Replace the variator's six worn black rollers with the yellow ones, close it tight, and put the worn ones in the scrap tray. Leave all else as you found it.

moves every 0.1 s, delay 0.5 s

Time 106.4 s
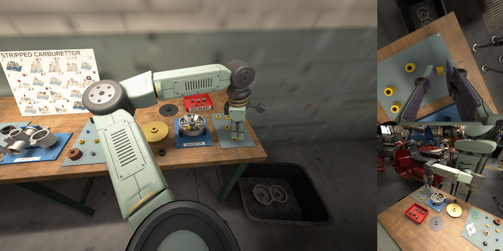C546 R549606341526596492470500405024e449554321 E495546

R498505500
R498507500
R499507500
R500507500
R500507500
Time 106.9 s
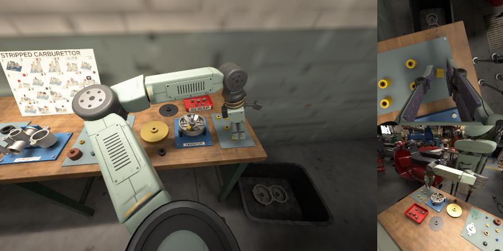C546 R550606341532595494483500401024e444556318 E495546

hold
R500501500500500500487
hold
hold
hold
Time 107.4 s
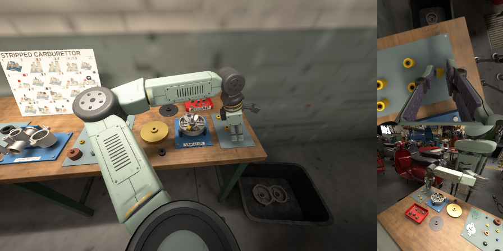C546 R549610341532595494483499402024e443557318 E495546

hold
hold
R500497500
R500485500500504500500
R499470502500510500500
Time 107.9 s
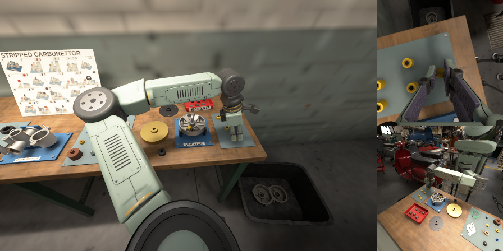C546 R549611341532595494483499402015e443558318 E495546

R494457505500523500500
R488451508500535500500
R480455513500542500500
R472463518500546500500e519496511
R466476521500547501500e517486506
R462486524500547501500e514476500
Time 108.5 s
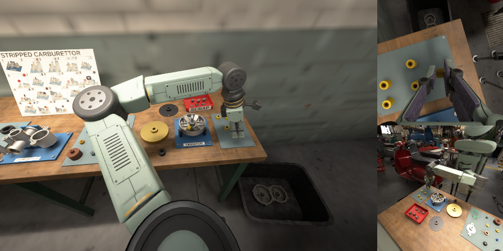C546 R549604342532595492476500403015e444556318 E495546

R459493525500547501500e512477498
R456498525500547501500e510481498
R453501527501545501500e506478494
R453504525501541501500e503475490
R464520513501528501500e493491491
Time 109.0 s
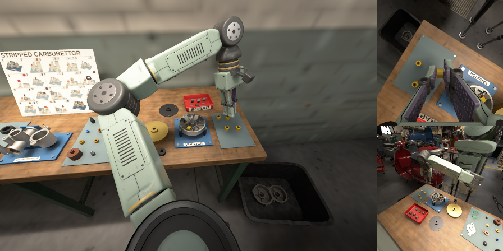C546 R536582350518594472415501448015e452553323 E495546

R476536502501516501500e485508495
R487540496500507501500
R494532494
R498517496
R499505498
